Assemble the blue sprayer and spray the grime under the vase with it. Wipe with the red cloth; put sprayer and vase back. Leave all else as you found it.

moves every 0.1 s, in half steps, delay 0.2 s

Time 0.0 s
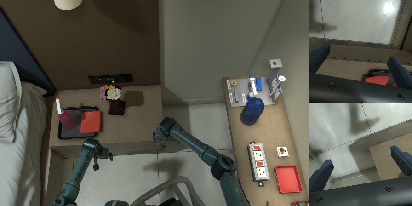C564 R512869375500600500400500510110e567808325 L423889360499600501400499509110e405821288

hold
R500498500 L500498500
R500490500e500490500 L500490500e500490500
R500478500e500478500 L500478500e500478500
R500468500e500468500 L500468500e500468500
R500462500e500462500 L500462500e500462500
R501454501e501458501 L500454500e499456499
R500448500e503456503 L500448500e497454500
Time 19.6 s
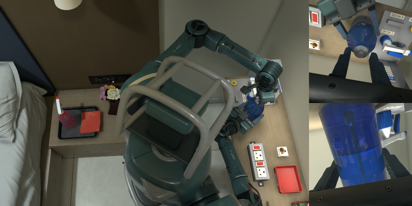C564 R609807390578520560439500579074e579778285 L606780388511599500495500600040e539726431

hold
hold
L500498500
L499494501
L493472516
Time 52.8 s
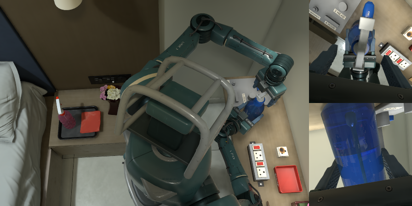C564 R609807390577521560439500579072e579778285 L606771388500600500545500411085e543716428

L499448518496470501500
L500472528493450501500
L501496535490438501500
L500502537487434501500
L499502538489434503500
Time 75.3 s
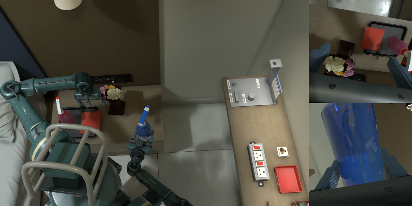C564 R484861388522521595403500523072e528847286 L418845418500600495400500502110e345787404

hold
hold
hold
hold
R520472500500508500500 L513544501516502499500
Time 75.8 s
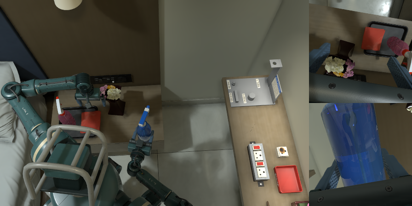C564 R484862388522521595403500523072e528848286 L418846418500600495400500502110e345787404

R542442503500516500500 L525586503530502499500
R552430504500518500500e517482514 L530602504534502497500
R551430503500518500500e517480517 L531600506535504496500
R551430503501518499500e513482518 L530598507535504496500
R550430504503520500500e510482521 L528598506535504496500
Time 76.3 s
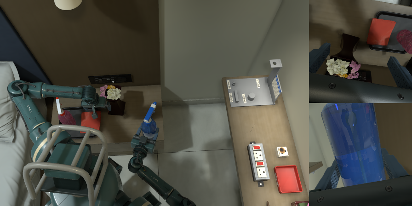C564 R493850389532521592406500533072e530846288 L423863419500599515400500504110e349790408

R548430503501520501500e510482524 L524600507535502496500
R548430503500518500500e511480525 L520600511535502496500
R548430503501518499500e510478527 L514600514535504496500
R551430503501518499500e509476528 L507598516535504496500
R549430501500518500500e510474530 L504598516535504496500
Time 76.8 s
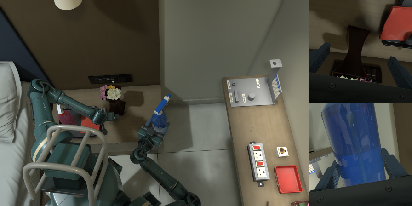C564 R506832390548521585413500549072e533840294 L429890421504589546400500507110e365801415

R545436503500518500500e510474530 L503590517533502499500
R527460501 L501556510521502499500
R508486500501504499500
hold
R500500500
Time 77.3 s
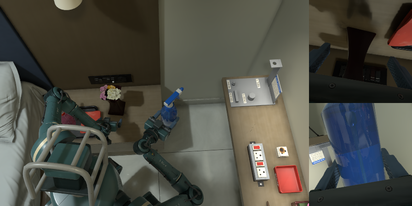C564 R517817391559521578420500560072e535834301 L430911425507574567401500510110e379819414

hold
hold
hold
R501500499
hold
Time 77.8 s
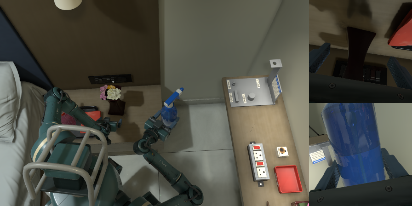C564 R517817391559521578420500560072e535834301 L430911425507574567401500510110e379819414

hold
hold
L504504533513500499480
L509506565525500497500
L509506576530500496500
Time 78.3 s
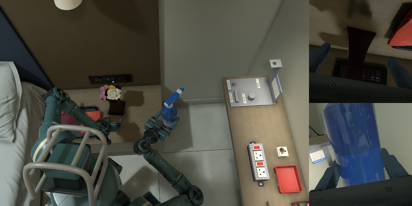C564 R517817391559521578420500560072e535834300 L430911427507572569400500510105e379819414

L507504575533500496500
L507504575533500496500
L509504571530500496500e531524491
L507506564528500497500e534524491
L506506557525500497500e531526489
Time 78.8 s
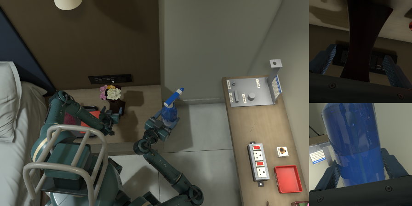C564 R517817391559521578420500560072e535834300 L432912446508551586400500510090e383824413

L506506551516500499500
L506502542
L503502525
L500500508
hold
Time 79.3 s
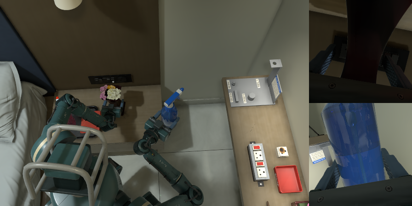C564 R517817391559521578420500560072e535834300 L433914460509537592400500510090e390829411

hold
L500500500501500499460
L500500500501500499460
L500500500500500500460
R500498500 L500500500500500500466
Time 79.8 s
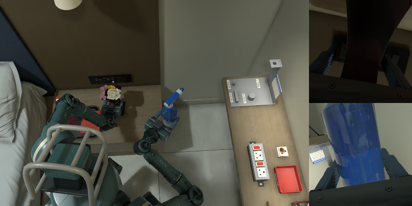C564 R517817391559521578420500560072e535834300 L433914460509537592400500510076e390829411

hold
hold
hold
hold
hold
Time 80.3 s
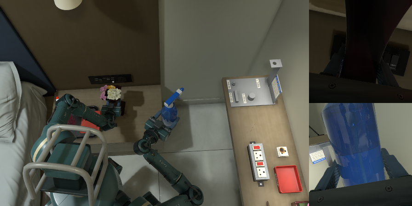C564 R517817391559521578420500560072e535834300 L433914460509537592400500510052e390829411

hold
L504480499
L514464497
L541466496501504499500
L569480490501508499500e540500503
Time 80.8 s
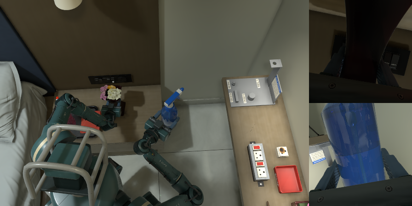C564 R517818391559521578420500560072e535834300 L434912460509538592400500510052e389828411

L583490484503508500500
L585492486503508500500
L583496484500508500500
L585496483500508500500e555510487
L585496483500508500500e558508484
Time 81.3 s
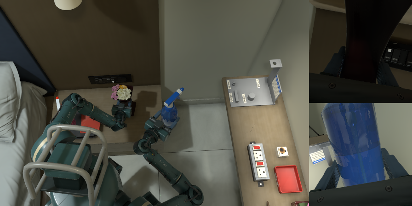C564 R517817391559521578420500560072e535834301 L453909457515537592401500516052e398828411

L585496483501510499500e555510482
L583496484501510499500e552510479
L585496483500510500500e555510476
L582496483500508500500e557510472
L576500483500508500500e551514469
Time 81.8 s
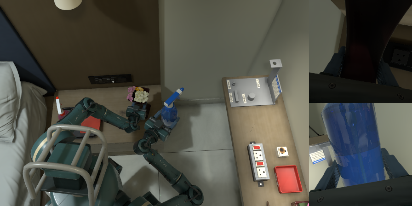C564 R517817391559521578420500560072e535834300 L476909453523537590403500525052e413832406

L551510489e538516470
L523520494e524516473
L503522497e514516477
L499518499
hold
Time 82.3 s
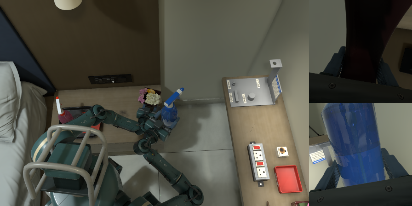C564 R517817391559521578420500560072e535834301 L490913451527537589404500529052e426836397

hold
hold
L500502500500502500540
L500502500500502500540
L500502500500500500540
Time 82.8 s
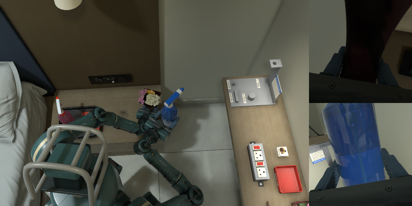C564 R517817391559521578420500560072e535834300 L490914451527537589404500529053e426837396

L499502499500500500538
hold
hold
hold
hold
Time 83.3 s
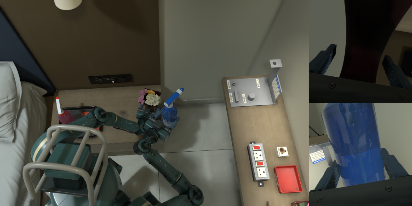C564 R517817391559521578420500560072e535834300 L490914451527537589404500529093e426837396

hold
hold
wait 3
L500500497
L496498482496500501500
L486494455487498504500
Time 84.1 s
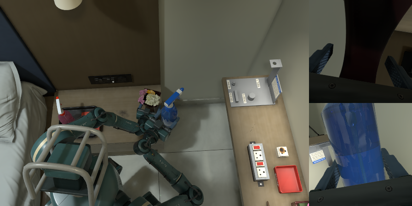C564 R517817391559521578420500560072e535834300 L490914451527537589404500529100e426837396

L477488432477498508500
L474488418470500510500e466470542
L472492412466500511500e469470537
L470494408463500511500e470476530
L458490415462502513500e459474533
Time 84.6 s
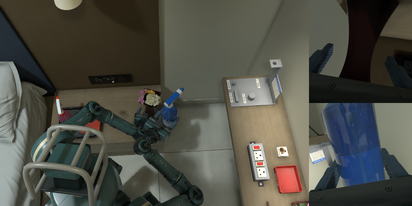C564 R517817391559521578420500560072e535834300 L486912437525551582404500529100e419833403

L436482434459506516500e441464540
L414476462462510516500e418452545
L401472489467512516500e402442544
L394470504472514514500e395434537
L391470510472514514500
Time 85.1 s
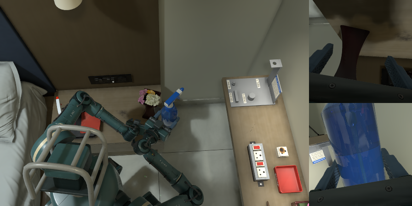C564 R517817391559521578420500560072e535834300 L472908418520579558406499533100e405823413

L391468510472514514500
L391468510472516514500
L391468510473516513500
L391468510473514513500
L418474506479510510500
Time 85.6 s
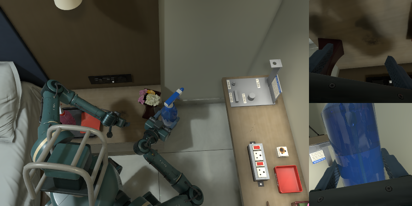C564 R517817391559521578420500560072e535834300 L443899419515593533411498546100e375806418

L462488501489506506500
L492498500
hold
hold
hold
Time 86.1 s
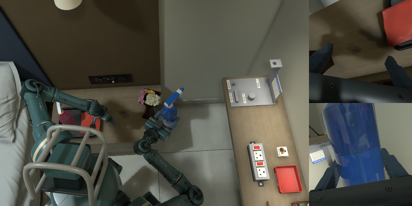C564 R517817391559521578420500560072e535834300 L426894420511598517415500553100e359797413

R477542494490490501500 L528524486490504484500
R455584489479478504500 L555546473483508469500e523516508
R446602486475474506500 L564550467480508463500
R446600486475474506500e499516470 L562542469480506460500
R446602486475474506500e499514473 L558538470482504459500
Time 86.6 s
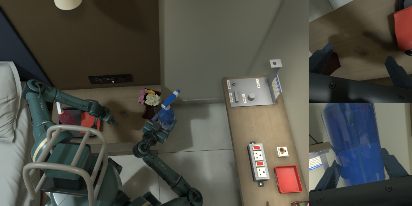C564 R512826389553528580416503554072e535837297 L432899417522597511418513555100e361799414

R448600484475474506500e497514475 L557532472484502459500
R448600482472474506500e496512479 L552526476487500459500
R446600483472474506500e493510484 L548520480490498459500
R446600483475476506500e493510490 L541514484493496459500
R448600482475476506500 L534510489494492458500
